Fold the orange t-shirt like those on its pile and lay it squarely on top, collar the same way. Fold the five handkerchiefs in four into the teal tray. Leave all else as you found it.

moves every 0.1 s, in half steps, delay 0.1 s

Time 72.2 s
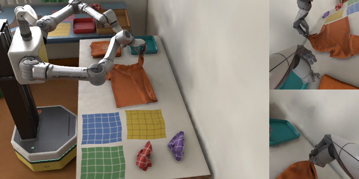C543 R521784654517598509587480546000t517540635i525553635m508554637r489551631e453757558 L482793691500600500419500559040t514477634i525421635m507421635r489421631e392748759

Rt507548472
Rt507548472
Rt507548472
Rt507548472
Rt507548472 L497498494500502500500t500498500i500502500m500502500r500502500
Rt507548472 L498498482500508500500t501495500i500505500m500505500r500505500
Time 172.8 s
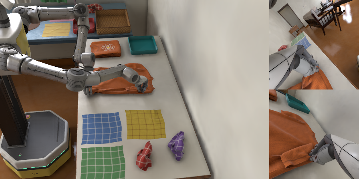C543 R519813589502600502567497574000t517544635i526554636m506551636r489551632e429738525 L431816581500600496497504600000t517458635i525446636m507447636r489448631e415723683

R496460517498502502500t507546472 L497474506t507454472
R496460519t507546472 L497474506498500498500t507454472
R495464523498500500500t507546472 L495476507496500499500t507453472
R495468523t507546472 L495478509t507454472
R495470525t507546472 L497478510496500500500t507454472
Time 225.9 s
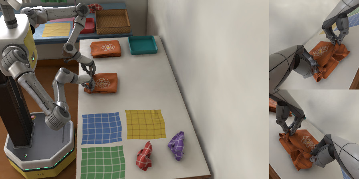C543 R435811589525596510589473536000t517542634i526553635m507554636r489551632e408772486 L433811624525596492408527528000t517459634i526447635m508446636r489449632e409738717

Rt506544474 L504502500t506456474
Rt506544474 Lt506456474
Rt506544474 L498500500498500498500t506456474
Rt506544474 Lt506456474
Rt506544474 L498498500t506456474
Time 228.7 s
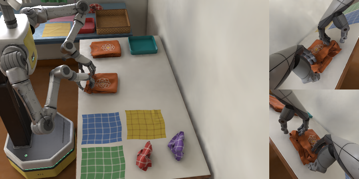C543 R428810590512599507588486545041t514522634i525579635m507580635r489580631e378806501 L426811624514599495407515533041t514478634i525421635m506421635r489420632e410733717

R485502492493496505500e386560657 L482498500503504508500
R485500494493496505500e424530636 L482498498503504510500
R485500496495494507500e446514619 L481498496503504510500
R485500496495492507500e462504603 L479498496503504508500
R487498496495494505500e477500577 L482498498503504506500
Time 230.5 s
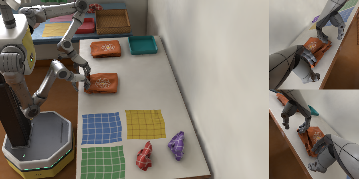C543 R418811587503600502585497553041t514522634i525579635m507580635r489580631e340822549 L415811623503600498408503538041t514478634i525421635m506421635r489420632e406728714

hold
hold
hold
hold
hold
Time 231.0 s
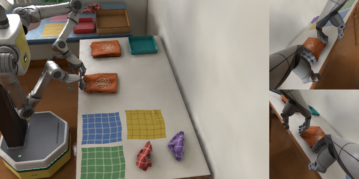C543 R413811586503600502585497553041t514522634i525579635m507580635r489580631e334822548 L409811623503600498408503538041t514478634i525421635m506421635r489420632e400728714

hold
hold
hold
hold
hold
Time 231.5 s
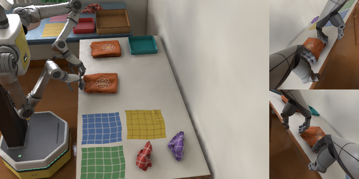C543 R412811586503600502585496553041t514522634i525579635m507580635r489580631e334822548 L408811622503600499408504538041t514478634i525421635m506421635r489420632e400728714

R504486498500502502500e526500499 L500482500e511460489
R514476498e548498498 L504468498e534382447
R526470497498504502500e569494491 L514460500500496500500e534348429
R538464495499508504500e594490478 L525456503502494502500e509382459
R548460496498510502500e607482467 L539458505502494502500e491424491
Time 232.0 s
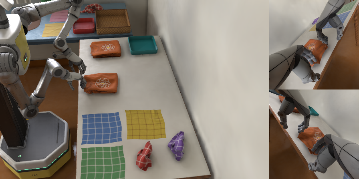C543 R416806586501600501586498550041t514522634i525579635m507580635r489580631e349821546 L411804623504600498407504537041t514478634i525421635m506421635r489420632e405704704

R557464501500510500500e600478460 L553466508500494500500e486448502
R561470503502510498500e591474455 L565474506500494500500
R565474502501510496500e585470453 L573480505500494500500
R567478502501510496500e577466454 L577484505500494500500
R567484504502510498500e561470472 L579488504500494498500
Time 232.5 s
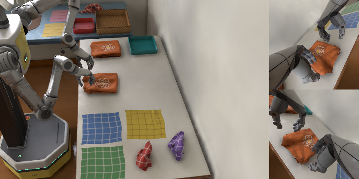C543 R431798586502600500591498542041t514522634i525579635m507580635r489580631e370815536 L426797624503600499405503532041t514478634i525421635m506421635r489420632e402694704

R565490506502510498500e544478495 L577492505500494498500
R565496506502510498500 L573496505500494498500
R563500508502510498500 L571500505500494498500
R563504508502508498500 L569504506500494498500
R564506510500508496500e534480498 L569506506500494498500e513506476
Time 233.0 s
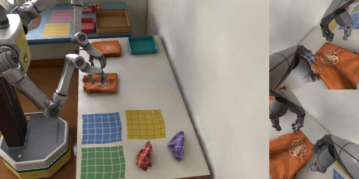C543 R450796588502600501594498534041t514522634i525579635m507580635r489580631e383808535 L447796626503600499404503527041t514478634i525421635m506421635r489420632e403691701

R564508512500508496500e540472483 L569508506502494500500e515506472
R564514512502508498500e535474492 L571510503502494500500e517516474
R564518512502510498500e527480509 L569516506500494498500e519524475
R556518513502508498500 L561516507500494498500
R544516513500506498500 L549514504500496498500
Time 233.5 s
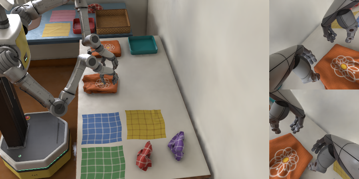C543 R470800591503600501597497525041t514522634i525579635m507580635r489580631e394801535 L469800627502600500402502521041t514478634i525421635m506421635r489420632e408695693

R527512509500504498500 L531508502500496498500
L510502501
hold
R496500500
R498500500
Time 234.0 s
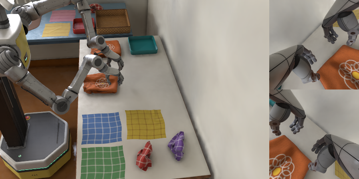C543 R475802593503600501597497522041t514522634i525579635m507580635r489580631e395800537 L475802628503600500402503519041t514478634i525421635m506421635r489420632e409697691

hold
Re505496493
R498498500e523478457
Re541454422
Re548438412
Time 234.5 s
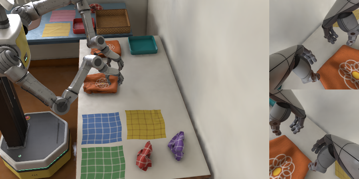C543 R475802593504600500597497522041t514522634i525579635m507580635r489580631e399795528 L475802628503600500402503519041t514478634i525421635m506421635r489420632e409697691

Re548428416
Re547418424
R498496500e546410432
Re543404440
Re542400450
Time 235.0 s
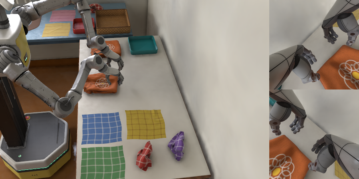C543 R475802593504600500597496522041t514522634i525579635m507580635r489580631e409778511 L475802628503600500402503519041t514478634i525421635m506421635r489420632e409697691

Re540396461
Re535396472
Re532394482 L498498500
Re529396492
Re518430498
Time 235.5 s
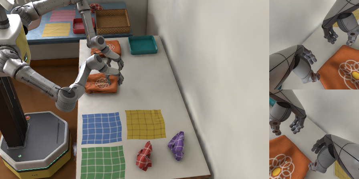C543 R475802593504600500597496522041t514522634i525579635m507580635r489580631e421745502 L475802628503600500402503519041t514478634i525421635m506421635r489420632e409697691

hold
hold
R498500500 L498500500
R500508500 L500508500
R502518500 L502520500
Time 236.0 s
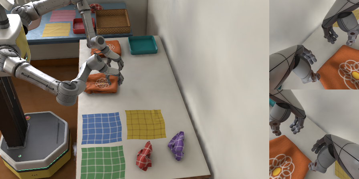C543 R475802592503600501597497522041t514522634i525579635m507580635r489580631e422742501 L475802628503600500402503519041t514478634i525421635m506421635r489420632e409697691

R504530500 L504530498
R502538500e499520506 L502538498e509540495
R500542500 L500542498500502498500e509542495
R498540500 L498540500
R496532500502500500500 L496532500
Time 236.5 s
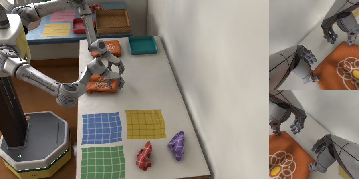C543 R477811592503600500597497522041t514522634i525579635m507580635r489580631e421746502 L476811627503600500402503519041t514478634i525421635m506421635r489420632e411705690

R494524501 L494524501
R496512500 L494514501
R496504500
hold
hold
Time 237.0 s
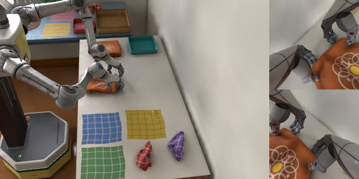C543 R476816592503600501597497522041t514523634i525579635m507580635r489580631e420750503 L475816627503600500402503519040t514477634i525421635m506421635r489420632e412710691

hold
hold
R498504500
hold
R498504500
Rt500499500
R498506500
Lt500502500
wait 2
R496504500t500502500i500497500m500497500r500497500 Lt500498501i500503500m500504500r500504500
R494504501t501504500i500496500m500496500r500495500 L494504501t501497501i500505500m500505500r500506500
R492504501i500496500m500496500r500495500 L492504499t501496500i500505500m500505500
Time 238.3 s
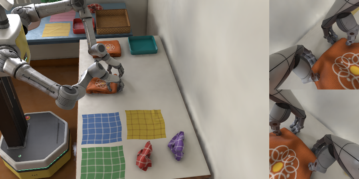C543 R476817592503600501597497523037t514524634i525577635m507577635r489577631e420750503 L475816627503600500402503519036t514476634i525423635m506424635r489424632e412710691

R492504501i500496500m500496500r500495500 L492504499t501495500i500505500m500505500r500506500
R492504501t500503500i500496500m500496500r500495500 L492504499t501495500i500505500m500505500r500506500
R492504501i500496500m500496500r500495500 L492504499i500505500m500505500r500506500
R490506501t500502500i500496500m500496500r500495500 L492504499t501496500i500505500m500505500r500506500
R490506501t500502500i500496500m500496500r500495500 L492504501t501496500i500505500m500505500r500506500
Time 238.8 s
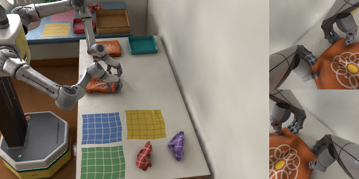C543 R474817592503600501597497523027t515528633i525572635m507572635r489570631e420751502 L474816627503600500402503519024t515470634i525430636m506430635r489432632e411710691

R492506501t500501501i500495500m500496500r500495500 L492504501t501496500i500506500m500505500r500506500
R492506501t500501501i500495500m500496500r500495500 L492504499t501496500i500506500m500505500r500506500
R492504501t500501501i500495500m500496500r500495500 L492506499t501496500i500506500m500505500r500506500
R492506499t500502501i500495500m500496500r500495500 L490506501i500507500m500506500r500506500
R492506501t500502501i500494500m500496500r500495500 L492504501t501496500i500507499m500506499r500506500
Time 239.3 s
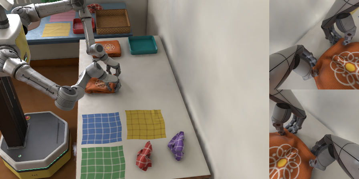C543 R473817592503600501597497522016t516534634i525566636m507565635r489561631e419751502 L472816627503600500402503519011t516465634i526437636m506438636r489442632e411711693

R494504501t500502501i499494500m500495501r500495500 Lt501496500i499508499m500506499r500506499
Rt500503500i499493499m500495500r500495500 L496506500t501496500i499509498m500506499r500505499
Rt501504500i499492499m500495500r500495500 Lt501494500i499504499m500506499
Rt501505500i500492499m500494499r500494500 Lt500499500i499502499m500507499
Ri500492499m500494500 Lt501497499i499503499m500505499
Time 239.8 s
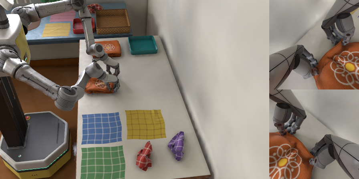C543 R472817592503600501597497522008t516536634i525561637m507560636r489555632e419751502 L472816627504600500402504519006t516464635i526441637m507442637r489448631e411711693

Rt500501499i499497498m500493499 Lt502479493i497515495m499508496
Rt500501499m500493499 Lt505463484i495524490m499512493
R496508500t501513497i498490497m499495497 Lt507452473i493530484m498516490
Rt504531489i496480493m499491495 Lt507454474i493528485
Rt506545478i493471487m498487492 Lt506455474i493529485
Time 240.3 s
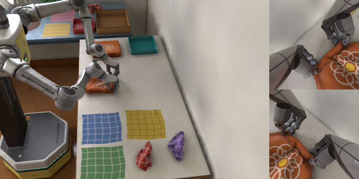C543 R472817592503600501597497522005t516536635i526558637m507557637r489551632e419751502 L472816627504600500402504519001t517460634i525444636m510443637r489448631e411711693

Rt507548473i492470484m499484490 Lt506455474m495517491
Rt507547473i491471485 Lt507455474i492529485m495518491
Rt507547473 Lt507454474i492529485
Rt507546473i492470484m503485492 Lt507454474
Rt507546473 Lt507454474m498519490
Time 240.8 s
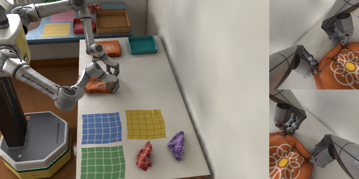C543 R472817592503600502597497522002t517539634i526557637m502556636r489552632e419751502 L472816627504600500402504519000t517460634i526444636m507443637r489449631e411711693

R498504500t507547473 L496502500t507454473i491529484
R498492500t507547473i491470484m496483491 L496492500t507453473
R496478500498498500500t507547473 L496478502t507453473
R496462500t507547473 L496462502t507453473
R494450499t507547473 L492450501498498500500t507453473
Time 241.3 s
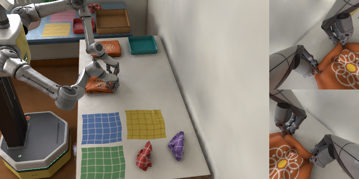C543 R472814592503600501597497523001t517540634i527556636m506558637r489551632e419750501 L472813627503600500402503519000t517460634i526445636m505444637r489449631e410709693

R490446499t507546473 L490448499t507453473e493454495
R488448501t507546473 L490448499t507453473e493450491
R488450499t507546473 L488450499t507453473e491456495
R486450500t507546473 L484450500t507453473e488458501
R482452500t507546473 L480450500t507453473
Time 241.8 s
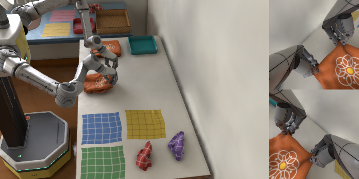C543 R469799592503600501597497523001t517540634i527556636m505557637r489551632e421741499 L469798627503600499402504518000t517460634i526444636m505443637r489449631e407694694

R480452500t507546473e506466499 L480452500t507453473
R478452501t507546473 L480454500t507453473
R478454499t507546473 L478454501t507453473
R476454499t507546473 L476456499t507453473
R474454499t507546473 L474458499t507453473
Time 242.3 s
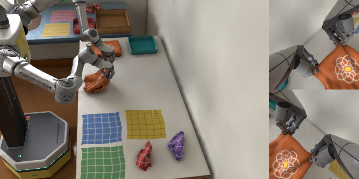C543 R465787592503600501597496523001t517540634i527556636m505557637r489551632e421734497 L464787627503600499402504518000t517460634i526444636m505443637r489449631e403685696

R472456501t507546473 L472456499t507453473e481456496
R470458500t507546473 L470456500t507453473e481456494
R468458500t507546473 L470458500t507453473e480462498
R468458500t507546473 L468458500t507453473e478466501
R470458500t507546473 L468460500t507453473
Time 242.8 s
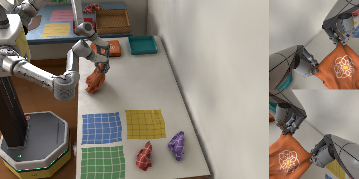C543 R457776592503600501597496523001t517540634i527556636m505557637r489551632e421727496 L456776626503600499402504518000t517460634i526444636m505443637r489449631e397674697

R470458500t507546473 L470458500t507453472
R468460500t507546473 L468460500t507453472
R466458500t507546473 L466460500t507453473
R466460500t507546473 L466460498t507453473
R468464500t507546473 L468464498t507453473
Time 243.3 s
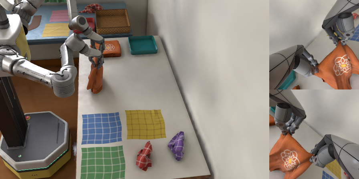C543 R448764591503600501597496523001t517540634i527556636m505557637r489551632e421719495 L447764626503600499402504519000t517460634i526444636m505443637r489449631e388663699

R472470499t507546473e499472504 L474470499t507453472
R480480498t507546473 L480480500t507453472e485476492
R490488499t507546473 L488490501t507453473e495484493
Rt507546473 Lt507453473e501496496
Rt507546473 L498500500502500502500t507453473
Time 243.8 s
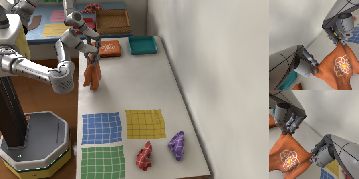C543 R443759591503600501597497523001t517540634i527556636m505557637r489551632e420715495 L443759626503600499402503518000t517460634i526444636m505443637r489449631e384658698

Rt507546473 Lt507453472
Rt507546473 Lt507453472
R496498500t507546473 Lt507453473
Rt507546473 Lt507453473
R496498502t507546473 Lt507453473
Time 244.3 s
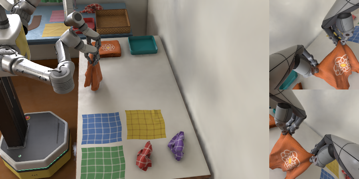C543 R444759591503600501597497523001t517540634i527556636m505557637r489551632e420715495 L443759626503600500402503519000t517460634i526444636m505443637r489449631e384658697

Rt507546473 Lt507453472
Rt507546473 Lt507453472
Rt507546473 Lt507453472
Rt507546473 Lt507453473
Rt507546473 Lt507453473
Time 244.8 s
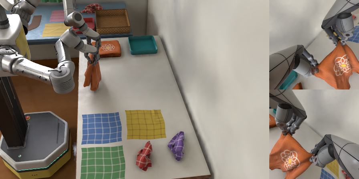C543 R443759591503600501597497523001t517540634i527556636m505557637r489551632e421715496 L443759626503600500402503518000t517460634i526444636m505443637r489449631e384658697

Rt507546473 Lt507453473
Rt507546473 Lt507453472
Rt507546473 Lt507453472
Rt507546473 Lt507453472
Rt507546473 Lt507453473
Rt507546473 Lt507453473
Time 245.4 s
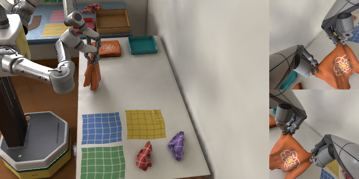C543 R443759591503600501597497523001t517540634i527556636m505557637r489551632e421715496 L443759626503600500402503518000t517460634i526444636m505443637r489449631e384658697

Rt507546473 Lt507453472
Rt507546473 Lt507453472
R496492502t507546473 L496494502t507453472
R497482506t507546473 L497482506t507453473
R495470511t507546473 L496470513498502498500t507453473
R494462519500502500500t507546473 L494462519t507453472
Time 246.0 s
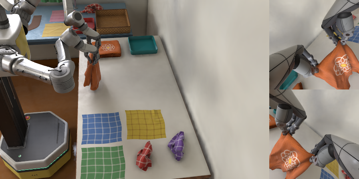C543 R443758592503600501597497523001t517540634i527556636m505557637r489551632e421714496 L443758627502600500402502518000t517460634i526444636m505443637r489449631e383657698

R493462527t507546473 L493462527t507453472
R494470533t507546473 L494470531t507453472e474498533
R492476537t507546473 L492478537t507453473e477512543
R493482545t507546473 L493484545t507453473e473512546
R492486547t507546473 L492486547t507453472e474518548
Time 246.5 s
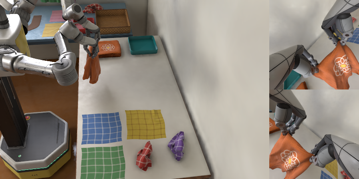C543 R442750599503600501597497522001t517540634i527556636m505557637r489551632e424708504 L442750634503600499402504519000t517460634i526444636m505443637r489449631e375655707

R491492541t507546473 L491490541t507453472e479522543
R493494529t507546473 L493494529t507453472
R496498513t507546473 Lt507453473
R498498500t507546473 L498498500t507453473
Rt507546473 Lt507453472
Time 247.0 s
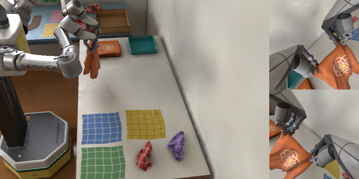C543 R441748609503600500597497522001t517540634i527556636m505557637r489551632e428706514 L440748643503600498402504519000t517460634i526444636m505443637r489449631e369658716

Rt507546473 Lt507453472
Rt507546473 Lt507453472
Rt507546473 Lt507453473
Rt507546473 Lt507453473 B499505502
Rt507546473 Lt507453472 B498515506
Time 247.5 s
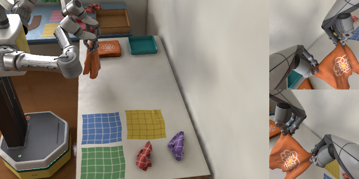C543 R441748609503600501597497522001t517540634i527556636m505557637r489551632e428706514 L441748643503600499402503519000t517460634i526444636m505443637r489449631e369658716

Rt507546473 Lt507453472 B496527512
Rt507546473 Lt507453472 B493539517
Rt507546473 Lt507453473 B491550521
Rt507546473 Lt507453473 B490557524
Rt507546473 Lt507453472 B490560526
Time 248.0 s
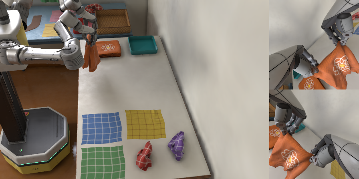C543 R435748631503600501596497527001t517540634i527556636m505558637r489551632e427706537 L433748666503600499401503514000t517460634i526444636m505443637r489449631e357658736

Rt507546473 Lt507453472 B489560527
Rt507546473 Lt507453472 B490558526
Rt507546473 Lt507453473 B491552523
Rt507546473 Lt507453473 B493543519
Rt507546473 Lt507453472 B495532514
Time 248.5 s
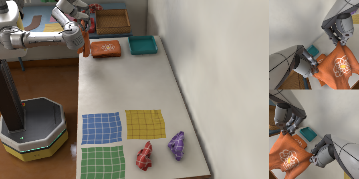C543 R421748675503600501593497536001t517540634i527556636m505558637r489551632e421706579 L415748709504600499400504505000t517460634i526444636m505443637r489449631e333658770

Rt507546473 Lt507453472 B497520508
Rt507546473 Lt507453472
Rt507546473 Lt507453472
Rt507546473 Lt507453472
Rt507546473 Lt507453472
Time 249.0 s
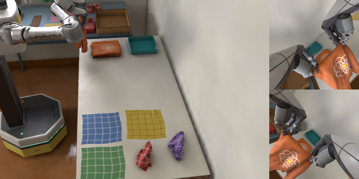C543 R416748686503600501592497539001t517540634i527556636m505558637r489551632e419707590 L409748720503600499400503502000t517460634i526444636m505443637r489449631e326658779

Rt507546473 Lt507453472
Rt507546473 Lt507453472
Rt507546473 Lt507453472
Rt507546473 Lt507453472
Rt507546473 Lt507453472
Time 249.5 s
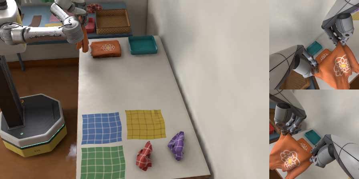C543 R416748687503600501592497539001t517540634i527556636m505558637r489551632e419706591 L409748721503600499400503502000t517460634i526444636m505443637r489449631e326658779

Rt507546473 Lt507453472
Rt507546473 Lt507453472
Rt507546473 Lt507453472
Rt507546473 Lt507453472
Rt507546473 Lt507453472
